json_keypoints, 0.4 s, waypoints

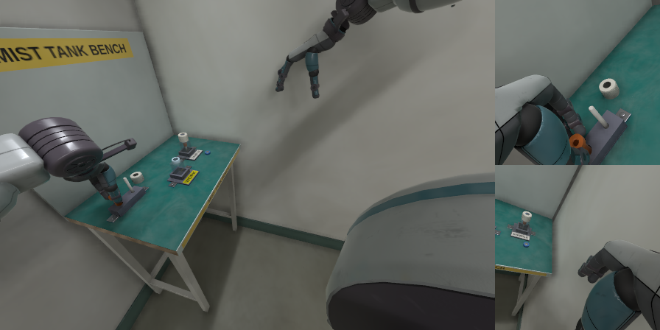R 517 -658 1104, 0 0 -100, 100 0 0, 119, tips 21 -14 152, 30 130 154, 6 130 155. L 771 -56 870, 0 0 -100, -100 -5 0, 18, tips 21 -37 153, 30 -75 155, 6 -75 154. Base. Camera 233 -65 1251, 52 -60 -61, -75 -66 0
{"right": {"points": [517.3, -658.1, 1223.9, 447.8, -658.1, 1104.0, 586.8, -658.1, 1103.9], "thumb": [21.2, -13.6, 151.9], "index": [30.0, 129.6, 153.6], "middle": [5.7, 130.2, 154.5]}, "left": {"points": [771.0, -56.0, 989.8, 752.0, -57.0, 869.8, 789.7, -55.2, 869.7], "thumb": [21.1, -37.1, 153.3], "index": [30.3, -75.2, 155.0], "middle": [5.9, -75.3, 154.2]}, "base": [0.0, 0.0, 0.000]}

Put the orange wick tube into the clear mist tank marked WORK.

{"right": {"points": [517.2, -658.1, 1224.2, 447.6, -658.2, 1104.2, 586.6, -658.2, 1104.2]}, "left": {"points": [771.4, -86.2, 1059.4, 760.0, -85.6, 939.4, 782.5, -87.2, 939.4], "thumb": [23.0, -48.1, 150.3], "index": [30.0, -67.3, 152.9], "middle": [6.0, -72.7, 153.3]}}
